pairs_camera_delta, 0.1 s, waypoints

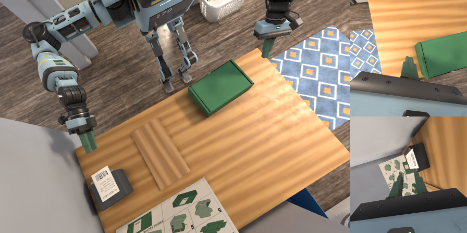R -320 121 604, 27 96 11, -1 -11 99, 30. L 359 -248 631, 13 67 73, -99 15 4, 0. Base. Camera 1581, -8 -26 -96

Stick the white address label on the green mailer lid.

R: position x=+0 y=+8 z=+8 rotation rx=-3.5 ry=+0.7 rz=+0.4 | L: position x=+0 y=+0 z=+0 rotation rx=+0.0 ry=-0.8 rz=+0.1 | base forward=+0 left=+0 turn_left=+0.0
